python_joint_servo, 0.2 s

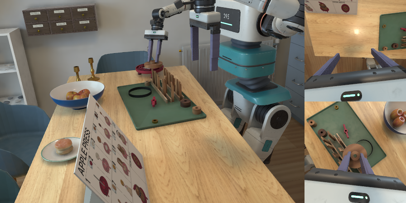R joints 27 97 -30 122 -79 62 -18, 396 -355 193, 27 28 -92, 70 -72 -1, 36. L joints 117 60 -90 101 108 -110 44, 420 320 356, 0 0 -100, 0 -100 0, 128. Torso joints 376. Base. Camera 863 1198 640, -25 -88 -40, -95 30 -6
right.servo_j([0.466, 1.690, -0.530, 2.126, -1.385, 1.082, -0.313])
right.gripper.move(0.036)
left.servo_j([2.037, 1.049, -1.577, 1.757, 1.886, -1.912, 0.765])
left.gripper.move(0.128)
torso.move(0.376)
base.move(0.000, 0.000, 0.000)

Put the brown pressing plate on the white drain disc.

right.servo_j([0.504, 1.855, -0.654, 1.995, -1.161, 1.018, -0.612])
right.gripper.move(0.026)
left.servo_j([2.037, 1.048, -1.577, 1.758, 1.886, -1.912, 0.766])
